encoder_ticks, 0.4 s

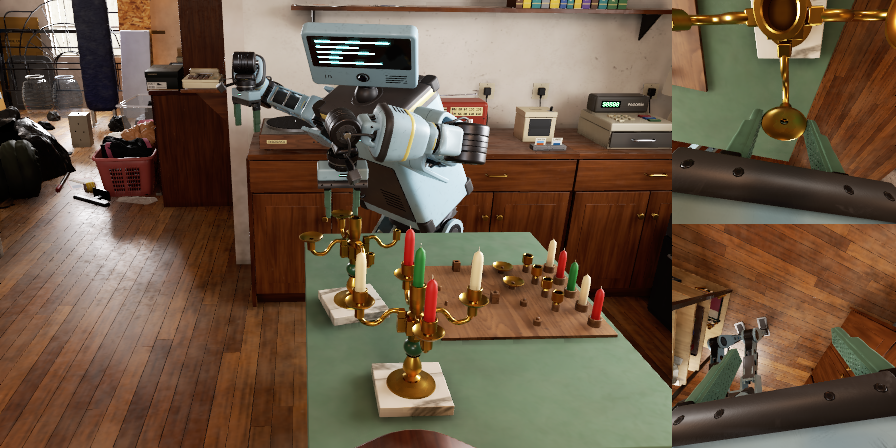R joints 157 83 -90 127 -63 115 -130, 320 -388 234, 0 0 -100, 0 -100 0, 110. L joints -32 125 74 82 114 -101 -98, 528 373 201, -11 -13 -99, 81 -59 -1, 51. Torso joints 366. Base. Camera 1362 1376 702, -58 -72 -38, -78 63 1
3835,2998,1019,3496,1335,3362,571,110,1681,3474,2890,2978,3348,895,931,51,366,0,0,2048

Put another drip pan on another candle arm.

3835,2998,1019,3496,1335,3362,571,110,1676,3473,2887,2980,3346,902,930,41,366,0,0,2048
